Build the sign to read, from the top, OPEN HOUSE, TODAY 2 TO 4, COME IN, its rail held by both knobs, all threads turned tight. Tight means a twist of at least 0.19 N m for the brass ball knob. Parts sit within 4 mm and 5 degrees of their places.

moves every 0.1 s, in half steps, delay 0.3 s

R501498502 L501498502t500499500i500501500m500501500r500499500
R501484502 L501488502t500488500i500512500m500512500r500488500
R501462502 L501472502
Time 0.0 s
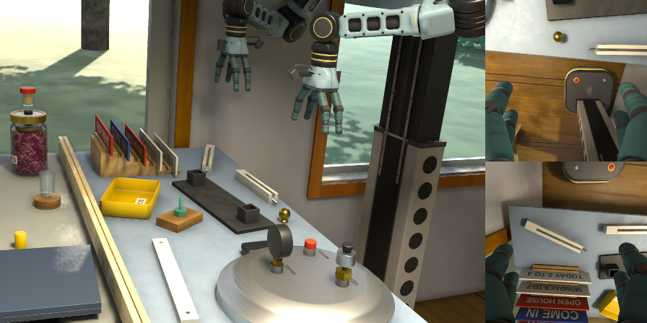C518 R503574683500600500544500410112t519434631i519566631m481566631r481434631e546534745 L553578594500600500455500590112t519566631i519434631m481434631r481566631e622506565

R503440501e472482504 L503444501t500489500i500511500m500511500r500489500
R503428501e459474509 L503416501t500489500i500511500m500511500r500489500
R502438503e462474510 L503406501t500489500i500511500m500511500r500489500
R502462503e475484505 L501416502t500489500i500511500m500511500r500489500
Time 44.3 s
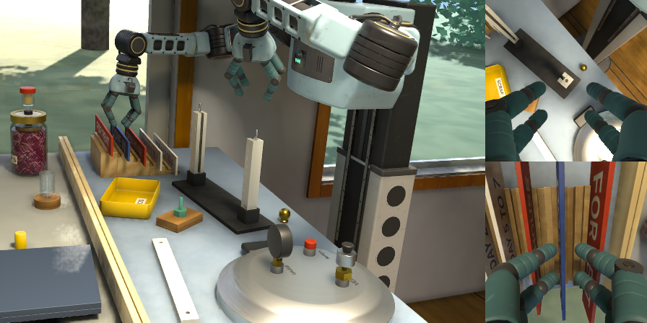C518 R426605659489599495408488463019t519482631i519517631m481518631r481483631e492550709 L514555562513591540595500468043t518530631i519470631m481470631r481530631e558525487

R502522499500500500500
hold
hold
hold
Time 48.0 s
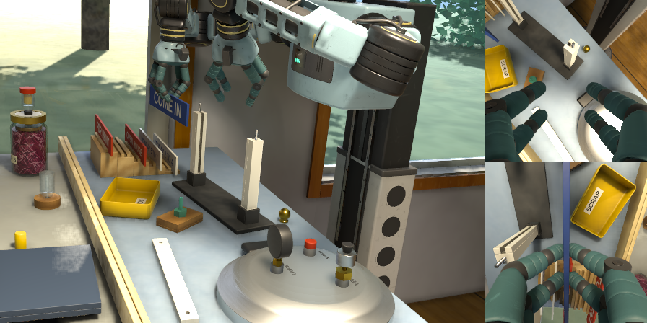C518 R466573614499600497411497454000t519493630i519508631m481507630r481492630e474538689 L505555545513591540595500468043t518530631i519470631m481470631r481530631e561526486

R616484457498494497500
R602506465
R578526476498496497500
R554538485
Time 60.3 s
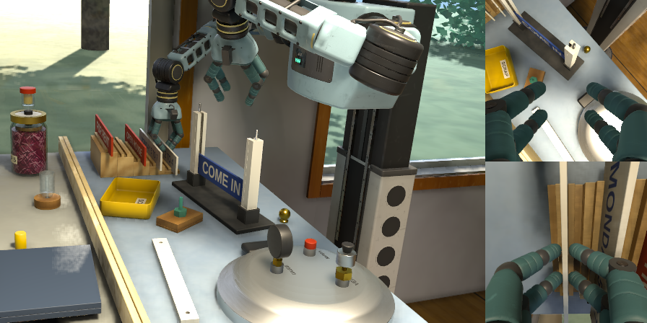C518 R457623672500600500407500463006t519488630i519510631m481509631r481489631e503532722 L504555545513591540595500468043t518530631i519470631m481470631r481530631e561526486

R503494501t500511494i500483490m500481490r500519490
R503486501t500521487i500468478m500466478r500534478
R502468499t500528482i500461468m500460467r500541467
R502450492t500526483
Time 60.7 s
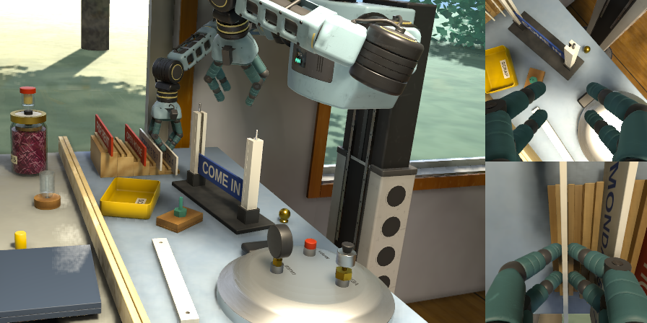C518 R457623672500600500407500463003t519489632i519509632m481509631r481489632e503532721 L504555545513591540595500468043t518530631i519470631m481470631r481530631e561526486

R502432480i500463469
R504420463500498500500r500539468
R505410440498496501500m500461467
R510406421
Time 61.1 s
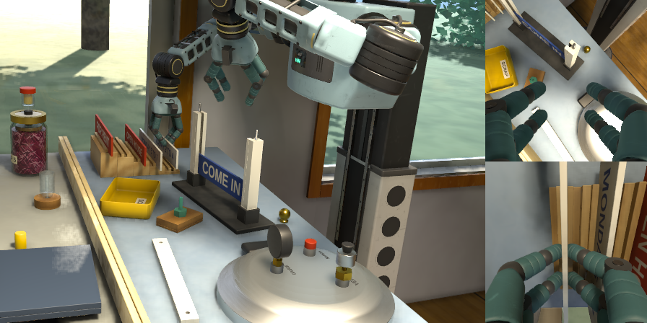C518 R457618671500600500407500463000t519491629i519506630m481506631r481491631e504531722 L504555545513591540595500468043t518530631i519470631m481470631r481530631e561526486

R514402407498496501500
R518400402497494499500e449504471
R521398400e441500462
R525398403497494499500e439494457
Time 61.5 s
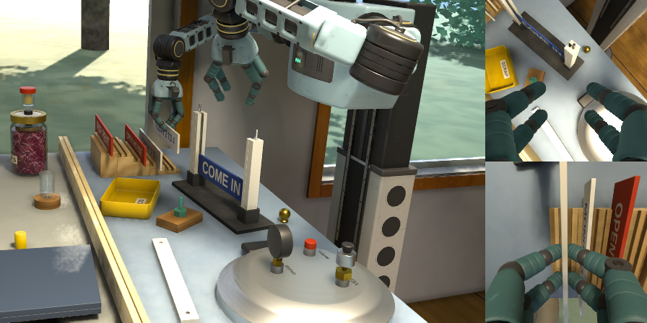C518 R458606663500600500407500462000t519491629i519506630m481506631r481491630e503530722 L504555545513591540595500468043t518530631i519470631m481470631r481530631e561526486

R531398404498494501500
R536400406498494501500
R544406404498494501500
R552414401497494499500
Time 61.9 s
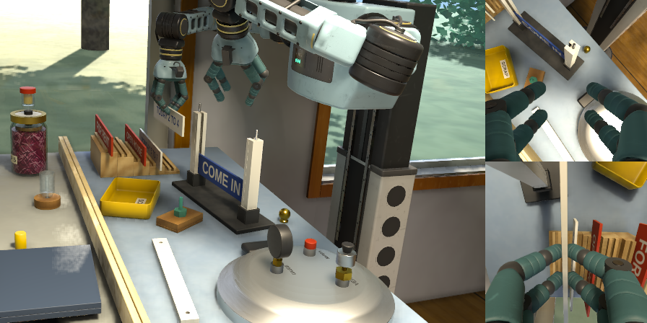C518 R461588646500600498409499459000t519491629i519506630m481506631r481491630e495530717 L504555545513591540595500468043t518530631i519470631m481470631r481530631e561526486

R563426400497492499500
R571436398497492499500
R580446399497492499500
R590456400497492499500
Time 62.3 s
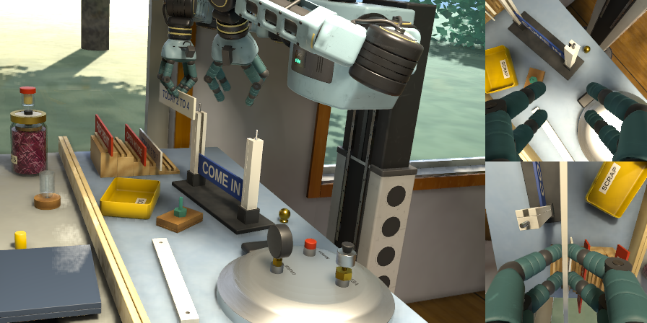C518 R468573630499600498410498456000t519491629i519506630m481506631r481491630e485528707 L504555545513591540595500468043t518530631i519470631m481470631r481530631e561526486

R598468405497492499500e450478397
R604480411496492500500
R599500423
R589520438496494498500
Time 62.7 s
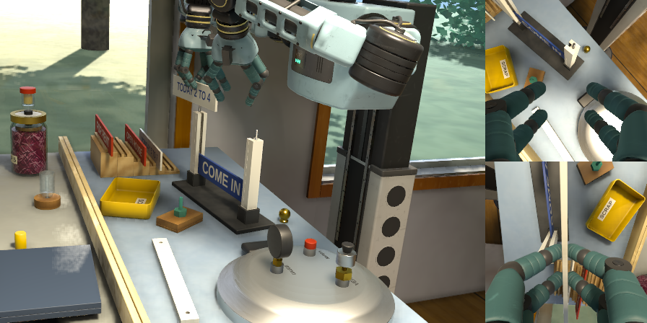C518 R481564614499600497412498452000t519491629i519506630m481506631r481491630e475526692 L504555545513591540595500468043t518530631i519470631m481470631r481530631e561526486

R569536456496496498500
R546544472
R526538485
R513528495
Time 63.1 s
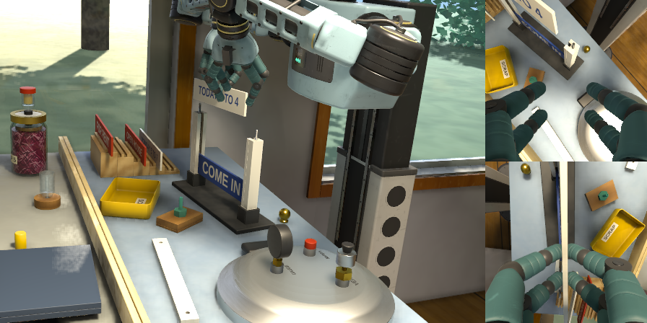C518 R496564602499600496414497449000t519491629i519506630m481506631r481491630e469523676 L505555545513591540595500468043t518530631i519470631m481470631r481530631e561526486

R506516499
hold
hold
hold
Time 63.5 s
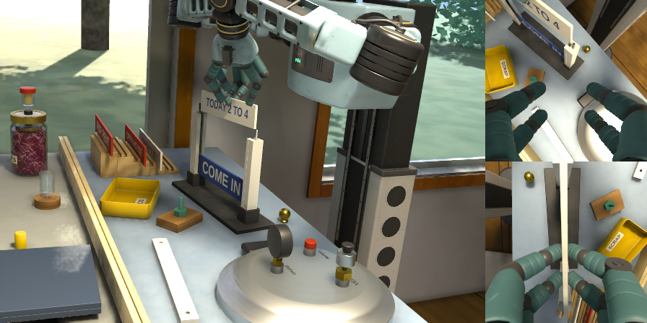C518 R500570599500600495414497449000t519491629i519506630m481506631r481491630e468526670 L504555545513591540595500468043t518530631i519470631m481470631r481530631e561526486

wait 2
R502500503
R500500504
Rt500525485r500539467
hold
R502498503
hold
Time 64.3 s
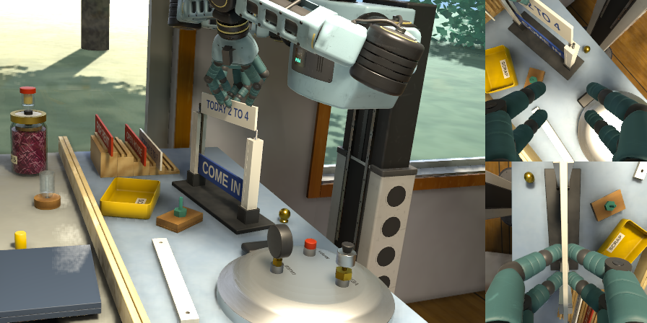C518 R500571599500600494414497449000t519491629i519506630m481506631r481491630e468526671 L504555545513591540595500468043t518530631i519470631m481470631r481530631e561526486

hold
R501502502503500501500
R501504502504500500500
R501508502
R501510502
R500512504503502501500
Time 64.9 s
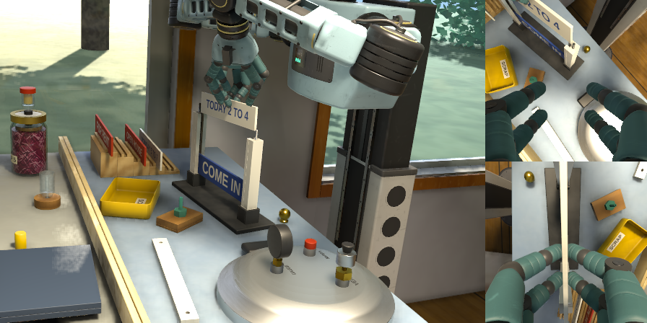C518 R500571599500600494414497449000t519491629i519506630m481506631r481491630e468526671 L504555545513591540595500468043t518530631i519470631m481470631r481530631e561526486

R500514504
R502514503505500501500
R503514501506500503500
R503512498
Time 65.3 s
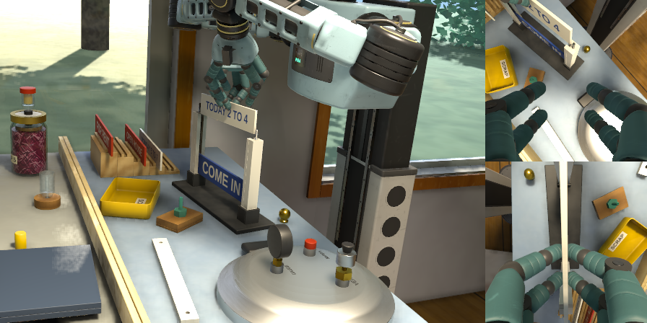C518 R500573599500600497414498449000t519491629i519506630m481506631r481491630e468527670 L504555545513591540595500468043t518530631i519470631m481470631r481530631e561526486

R503508498504500502500
R503504498
R503502501
hold
